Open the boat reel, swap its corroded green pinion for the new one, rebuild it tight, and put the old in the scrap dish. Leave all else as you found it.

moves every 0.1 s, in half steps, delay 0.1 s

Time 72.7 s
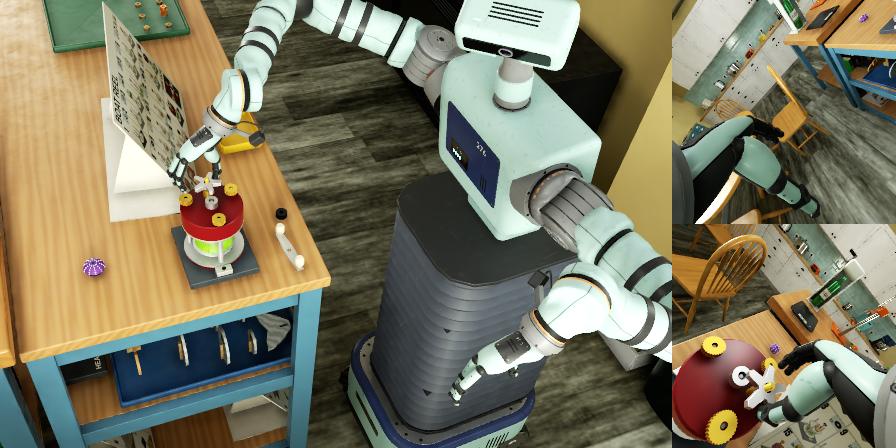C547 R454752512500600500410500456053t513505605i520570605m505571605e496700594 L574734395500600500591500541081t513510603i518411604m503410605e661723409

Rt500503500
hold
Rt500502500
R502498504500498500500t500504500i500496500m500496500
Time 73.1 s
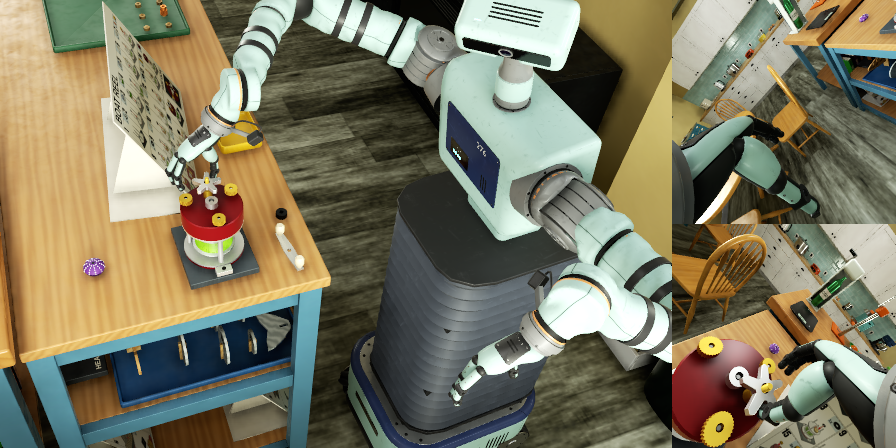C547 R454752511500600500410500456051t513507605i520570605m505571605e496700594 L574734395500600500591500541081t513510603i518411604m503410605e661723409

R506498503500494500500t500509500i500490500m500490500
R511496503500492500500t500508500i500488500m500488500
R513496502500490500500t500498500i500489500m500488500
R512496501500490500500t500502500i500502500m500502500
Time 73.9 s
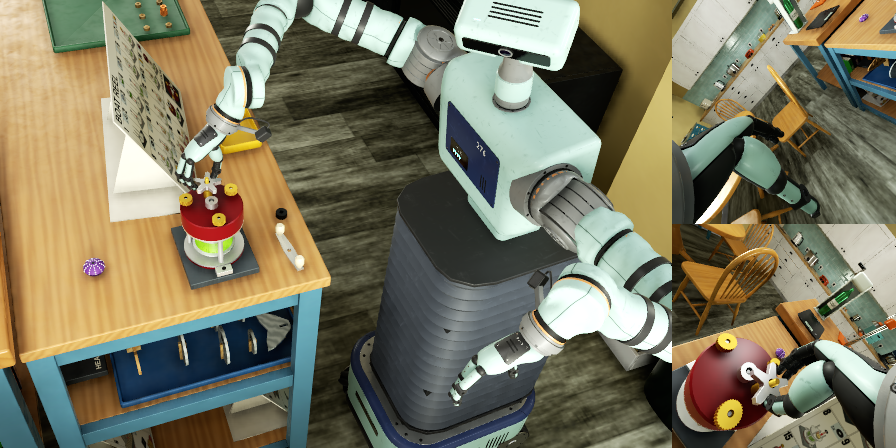C547 R458752511499600500416499446026t512519604i519556605m505561605e497700596 L574734395500600500591500541081t513510603i518411604m503410605e661723409

R501496502500472500500t501508499i500498500m500492498
R500496500499454498500t501510498i500497499m500491497
R501494497499448498500i500497499
R501492497500448500500t501512497i500497499m499490497
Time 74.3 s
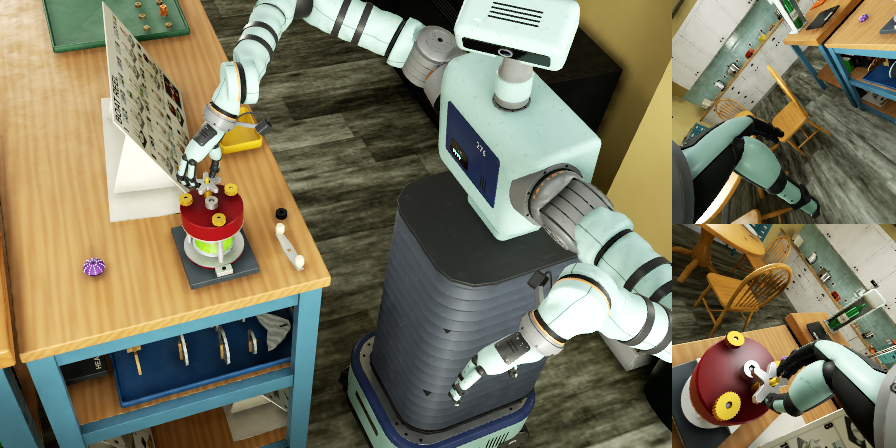C547 R457752511500600500432500427026t513520604i519555605m506561605e497704599 L574734395500600500591500541081t513510603i518411604m503410605e661723409

R504492498500448500500t501514496i500496499m499489497
R504494498498454501500t501516495m499488496
R503494501498474501500m500488496
Rt500517496i499495499m500486496
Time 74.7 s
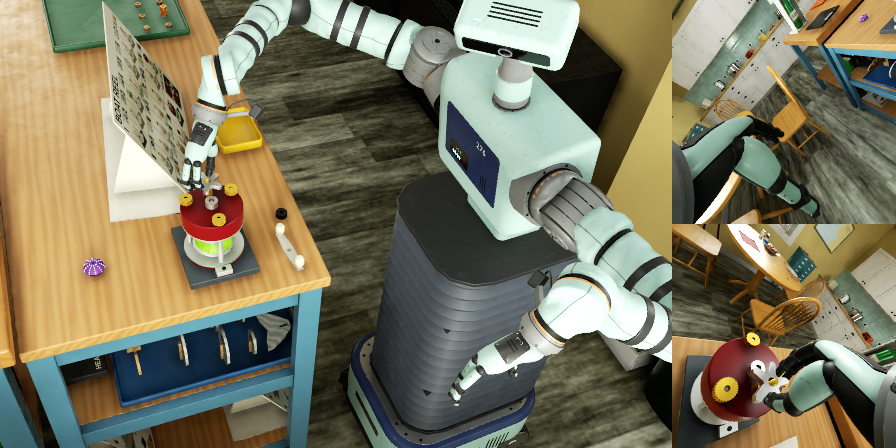C547 R457751510500600499461500408024t513521604i520554604m505560605e496708599 L574734395500600500591500541081t513510603i518411604m503410605e661723409

hold
R501498502
R501488502
R500460504
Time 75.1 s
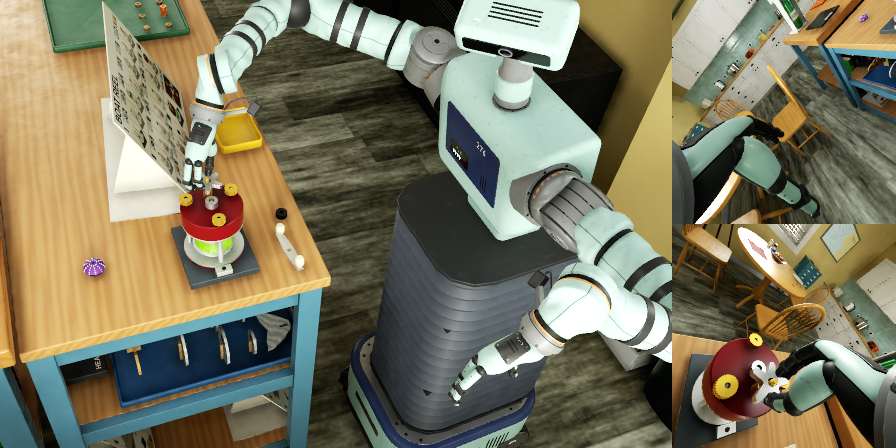C547 R457751510500600499462500407024t513520605i519553604m505560606e496707599 L574734395500600500591500541081t513510603i518411604m503410605e661723409

R500438518
R497444551500506500500
R494462584502510499500
R492480601500512500500e531488568
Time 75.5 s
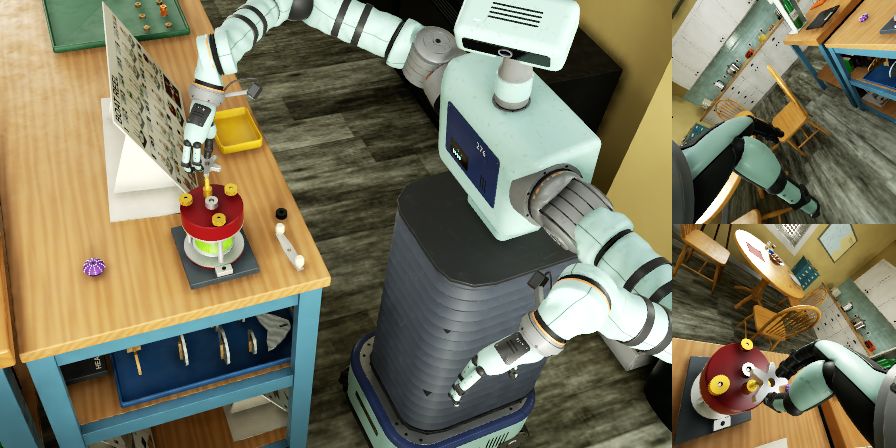C547 R457741515500600500460500408024t513520605i519553604m505560606e498704603 L574734395500600500591500541081t513510603i518411604m503410605e661723409

R492496606500512500500e539492575
R493506607500512500500t499518495i500497499m500486495e541496571
R492514606502512499500
R490520602502512499500
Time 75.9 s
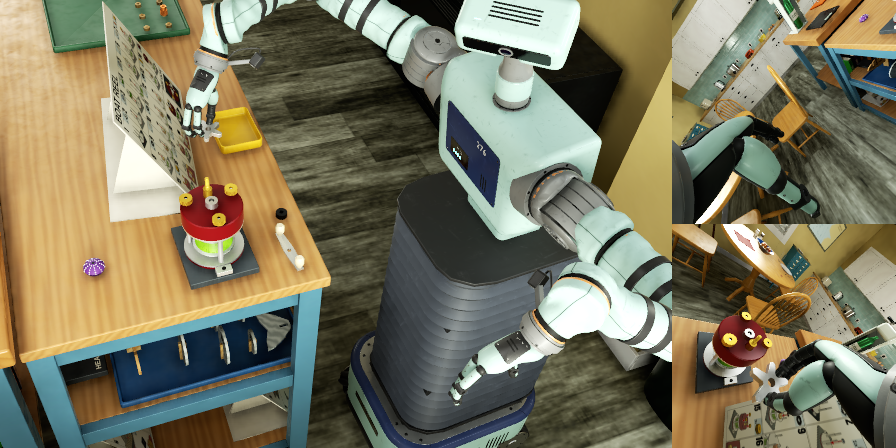C547 R455740541500600499451499413024t513520605i519553604m505560606e509702623 L574734395500600500591500541081t513510603i518411604m503410605e661723409

R491528599500512500500
R493536599500512500500
R492540597502512499500
R492544594502512499500
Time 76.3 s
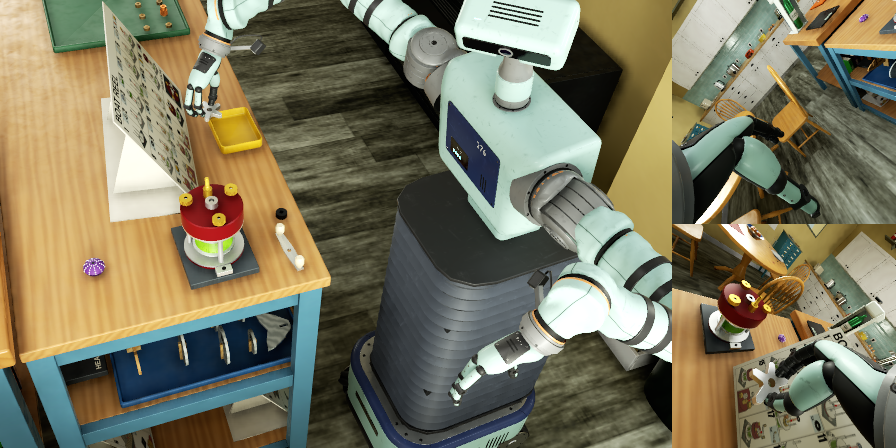C547 R453748563500600499443499418024t513520605i519553604m506560606e519703634 L574734395500600500591500541081t513510603i518411604m503410605e661723409

R492544592500512500500
R492544594500512500500
R492544594502512499500
R492544594502514499500
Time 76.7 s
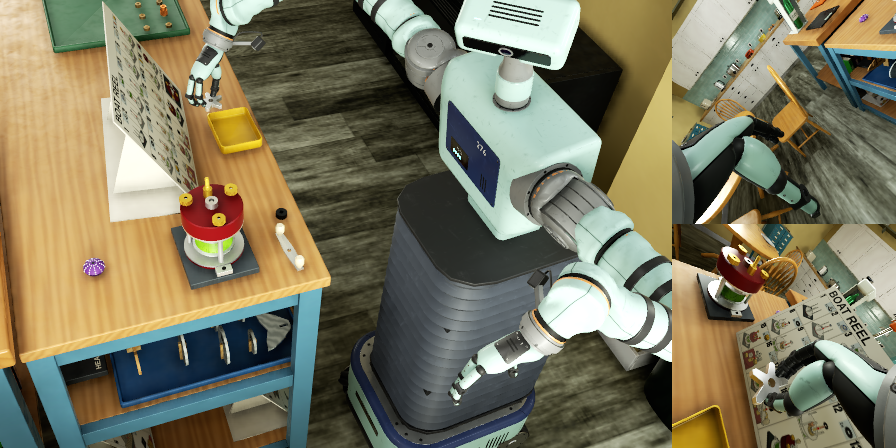C547 R451759584500600500436500423024t513520605i519553604m506560606e527703640 L574734395500600500591500541081t513510603i518411604m503410605e661723409

R492544594500514500500
R493544591500512500500
R493544591501512502500
R492546594501512502500
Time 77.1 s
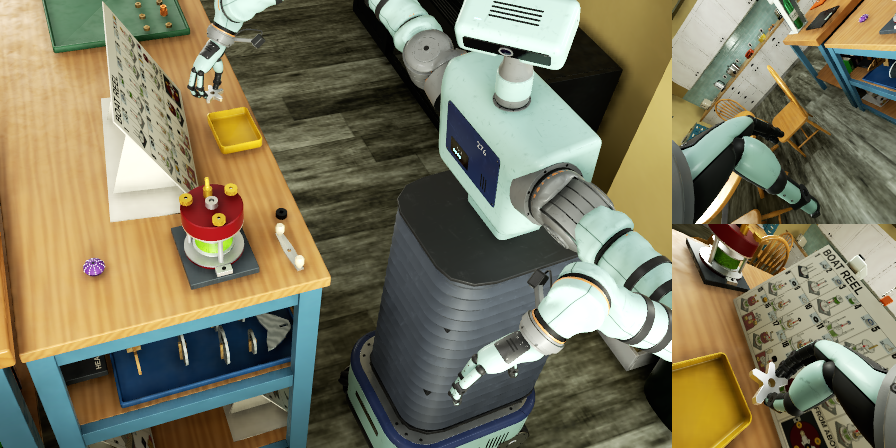C547 R449769604500600499428500430024t513520605i519553604m506560606e530703642 L574734395500600500591500541081t513510603i518411604m503410605e661723408

R493546591502512499500
R492546585502512499500
R493546573501510502500
R497550547501506502500
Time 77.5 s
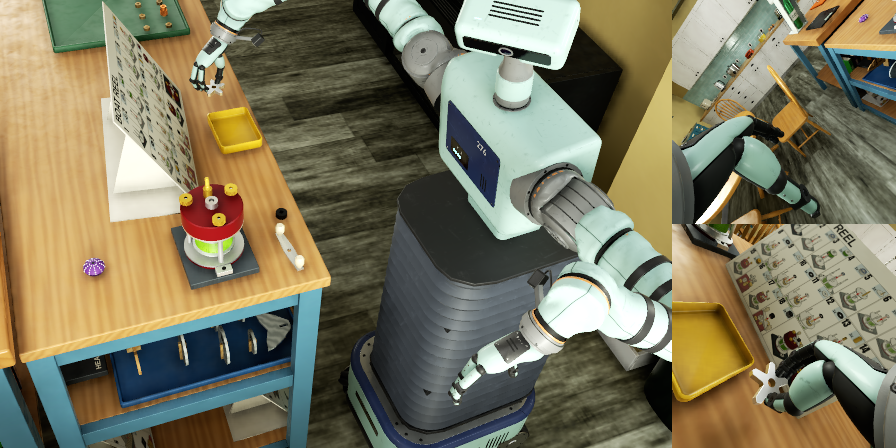C547 R447779622501600499423500436024t512520605i519553604m506560606e529706642 L574734395500600500591500541081t513510603i518411604m503410605e661723408

R500552522
R502544508
R504534503
R503516501i500498500m499485494
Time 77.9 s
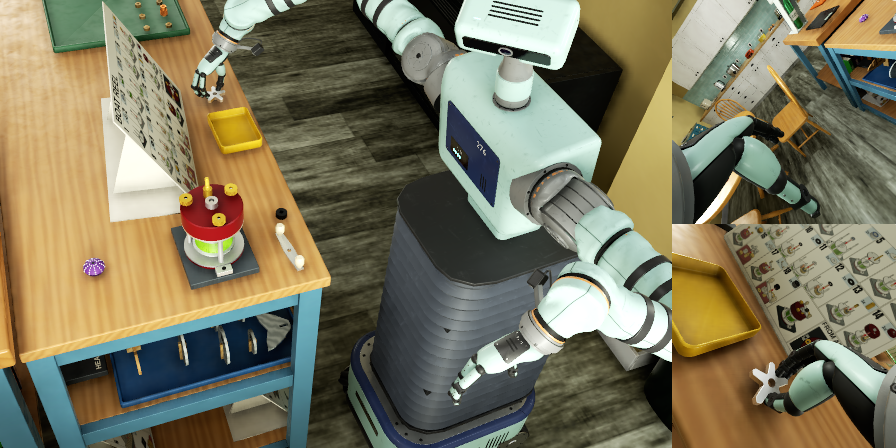C547 R446792629500600500421500438023t512520605i519553604m506560606e527714642 L574734395500600500591500541081t513510603i518411604m503410605e661723408

R502502499t500513497i500499500m499489496
R504500498500502500500t500505499m500496499e504506503
Rt500499500i500501500m500501500e502508504
Rt500499500m500501500
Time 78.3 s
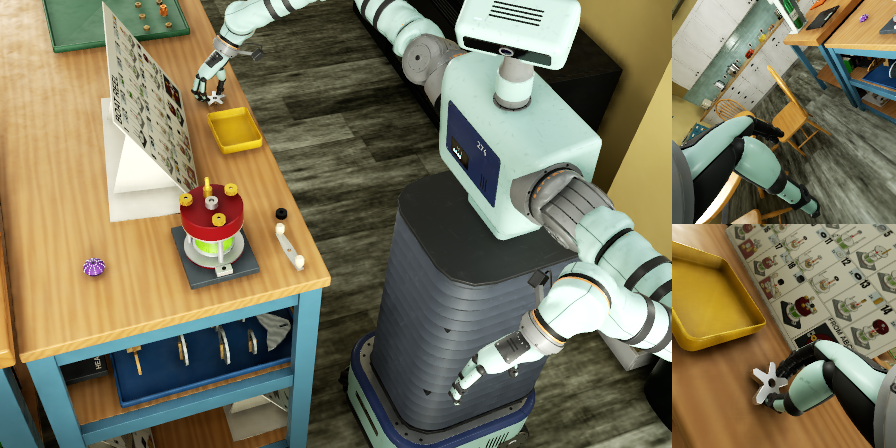C547 R446793629500600500421500439025t512519605i519553604m505560606e527715643 L574734395500600500591500541081t513510603i518411604m503410605e661723408

Rt500499500i500503500m500502500
Rt500498500i500503500m500503500
Rt500494500i500508500m500506500
Rt500492500i500509501m500507500
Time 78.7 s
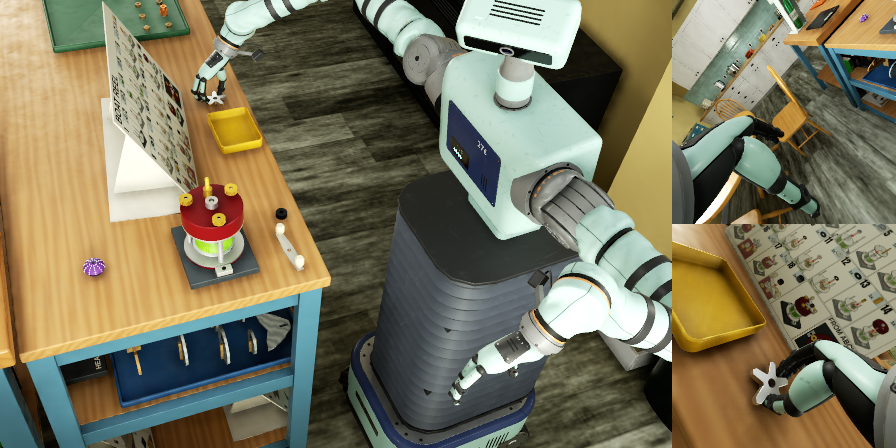C547 R446793629500600500421500439029t512518605i519556604m506563605e527715643 L574734395500600500591500541081t513510603i518411604m503410605e661723408

Rm500507500
Rt501494500i501505501
R501498502
R502476499
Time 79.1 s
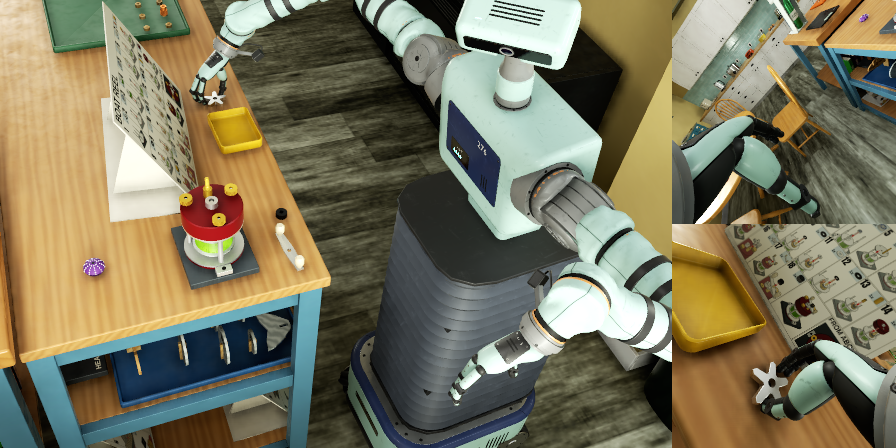C547 R446793629500600500421500439043t513511605i520564605m506569605e527715643 L574734395500600500591500541081t513510603i518411604m503410605e661723408

R503444496t500501500i500499500
R508428469t500506500i500497500m500496500
R518428430500498500500m500495500
R524438402500494500500t500505500m500495500
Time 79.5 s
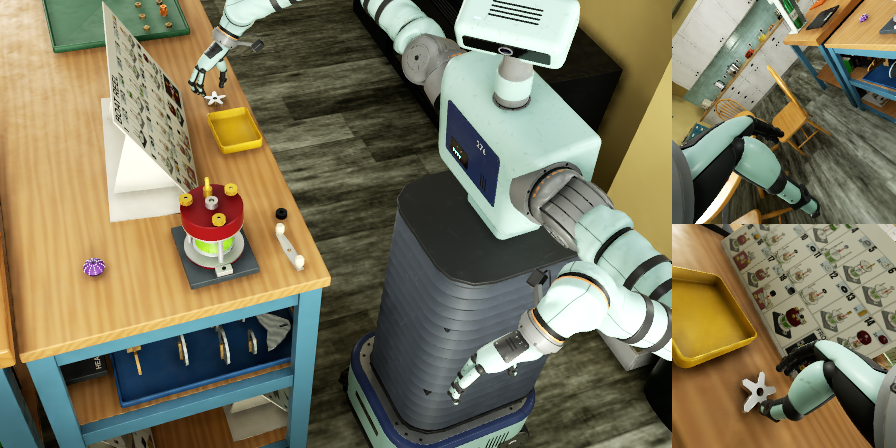C547 R447782624500600500421500439040t513513605i520563606m506568605e531706643 L574734395500600500591500541081t513510603i518411604m503410605e661723409

R526448390500492500500m500495500
R527454387499494498500t500503500i500498500m500499500
R525454388499494498500t499500500i500499500m500499500
R524454386497494499500t499500500i500500499m500498500
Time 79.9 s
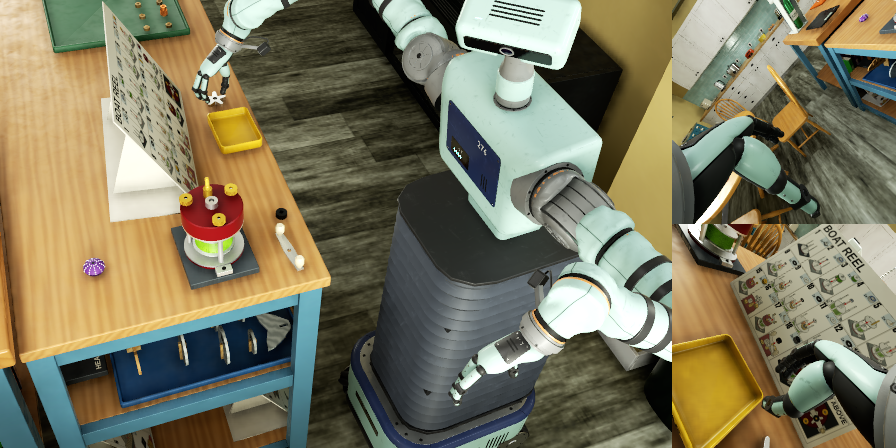C547 R453771599500600501424501435033t513517605i520561606m506564605e532702643 L574734395500600500591500541081t513510603i518411604m503410605e661723408

R527456387498494501500i500501500
R527456387498492501500
R525454388497494499500t500501500
R525454388499494498500
